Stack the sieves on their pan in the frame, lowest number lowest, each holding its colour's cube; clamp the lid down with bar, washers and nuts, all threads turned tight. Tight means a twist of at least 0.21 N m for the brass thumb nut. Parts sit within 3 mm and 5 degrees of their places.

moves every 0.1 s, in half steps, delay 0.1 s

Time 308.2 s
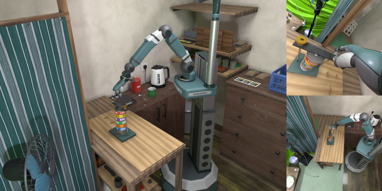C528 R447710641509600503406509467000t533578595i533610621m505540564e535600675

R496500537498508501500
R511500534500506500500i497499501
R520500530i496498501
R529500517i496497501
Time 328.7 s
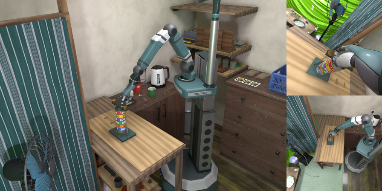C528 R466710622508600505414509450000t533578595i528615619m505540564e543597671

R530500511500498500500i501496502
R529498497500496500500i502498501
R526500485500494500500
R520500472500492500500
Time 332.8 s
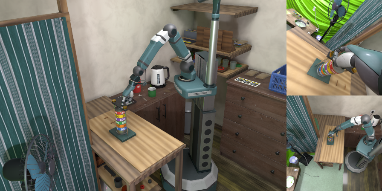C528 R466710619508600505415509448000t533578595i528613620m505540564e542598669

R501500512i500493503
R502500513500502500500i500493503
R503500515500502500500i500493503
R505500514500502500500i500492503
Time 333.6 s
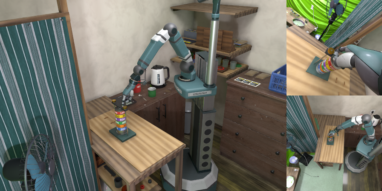C528 R467710624508600505413509451000t533578595i528608622m505540564e543597671

R512500506500500500500
R511500505i500499500
R509500503i500505498
R509500503i500506498
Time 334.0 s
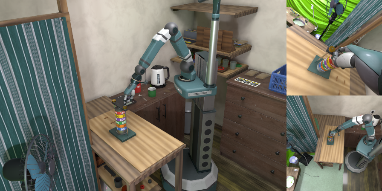C528 R469710625508600505413509451000t533578595i528604623m505540564e545596672

R513500501
R513500498500498500500
R512500497
R511500495500498500500i502501500
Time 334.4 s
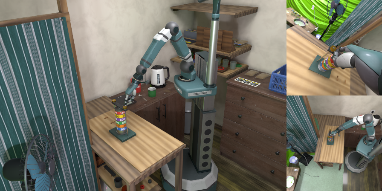C528 R471710625508600505414509450000t533578595i527609622m505540564e546595672

R512500492500496500500
R512500489i503501499
R513500487500496500500i504501499
R510500483
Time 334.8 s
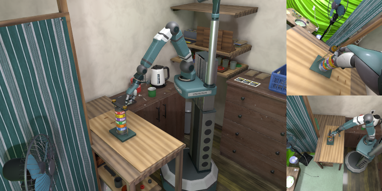C528 R473710625508600504414509450000t533578595i524610621m505540564e547595672

R511500480500494500500
R502500499500498500500i507500500
R503500501i509501500
Ri507500500
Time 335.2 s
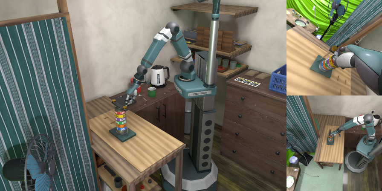C528 R473710625508600504414509450000t533578595i527610621m505540564e547595672

Ri506500500
R501500497500498500500
R499500498
R503494501i502501499
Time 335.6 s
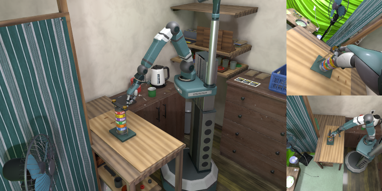C528 R473710624508600505414509449000t533578595i533609622m505540564e547595672

R508476504i501502499
R510466508i497502499
R507476507i495500500
Ri495500500
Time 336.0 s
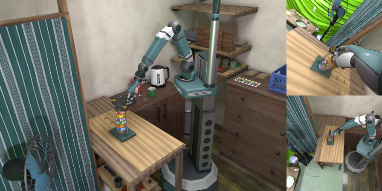C528 R475705625507600505414509449000t533578595i533610621m505540564e551593674

hold
hold
R502500499500498500500
Rt499491511i499499501m500499507
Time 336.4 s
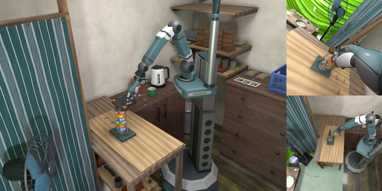C528 R475705626507600505414509449000t533578595i529610621m505540564e551593675

Rt496468525i497498502m500502528
Rt490432531i495494504m500527554
Rt486423519i496495503m501559553
Rt486441505i498497502m501557533
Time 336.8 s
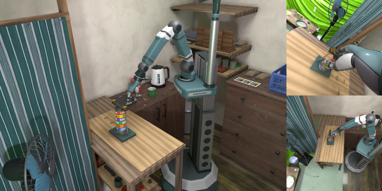C528 R475705625507600505415509449010t530550619i526609623m505541593e551593675

Rt491467495m501538508
Rm500520499
Rt498494498m500511499
Ri500502499
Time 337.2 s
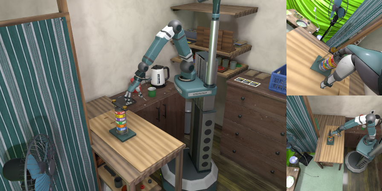C528 R475705625507600505415509449096t516490624i524604625m506599625e551593675

hold
hold
hold
R494486492500498500500t500504501i500501500m500497500
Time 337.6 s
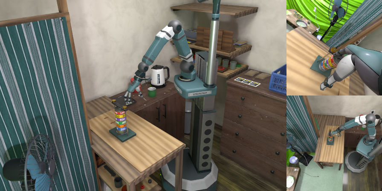C528 R475705625507600505415509449096t515488623i524602626m506606625e551593675

R486476483501496502500t500517502i500491500m500488500
R477478470503486508500m500488500
R471492462506476513500t500513500i500491499m500488500
R468502457509472516500t500510499i500492499m500488500
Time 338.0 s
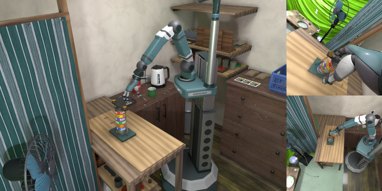C528 R472702622505600507417508445080t515500625i524594626m506597625e551593674

R467508455509470516500t500511499i500490499m500488500
R469512455509472516500t500507500i500488500m500488500
R469516458507472517500t500505500i500494500m500494500
R474522469507474517500t500504500i500495500m500495500
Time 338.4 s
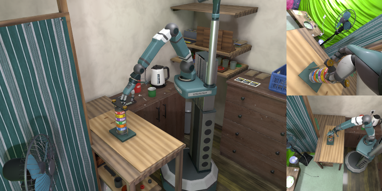C528 R464704612490599513431503427053t515513624i524581625m506581625e545596669

R479528480509478516500i500496500m500496500
R485532493t500499500i500499500m500499500
R491532501t500505500i500497500m500497500
R495520503t500502500i500499500m500499500
